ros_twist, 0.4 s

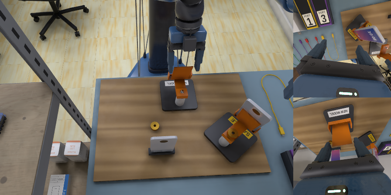R 452 -1 1006, 31 1 -95, -2 100 0, 72. L 622 269 1086, 10 -2 -99, -35 -93 -2, 94. Base. Camera 838 -128 1509, -49 1 -87, 5 100 -1

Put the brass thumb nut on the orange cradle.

right_twist: {linear: {x: 0.021, y: -0.016, z: 0.088}, angular: {x: -0.11, y: 0.05, z: 0.32}}
right_gripper: {position: 0.054}
left_twist: {linear: {x: 0.000, y: 0.000, z: 0.000}, angular: {x: 0.00, y: 0.00, z: 0.00}}
left_gripper: {position: 0.094}
cmd_vel: {linear: {x: 0.000, y: 0.000}, angular: {z: 0.000}}
